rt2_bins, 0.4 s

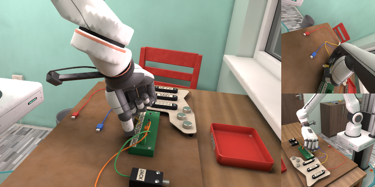R 541 -9 787, 28 4 -96, -12 99 0, 9, tips 24 45 156, 25 88 156, 9 62 105, -14 57 94, -30 55 84. Base. Camera 621 -515 1106, -12 91 -40, 99 15 6

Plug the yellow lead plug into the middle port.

0 128 128 126 127 129 116 237 128 128 127 128 128 128 128 128 128 128 128 128 128 128 128 128 128 128
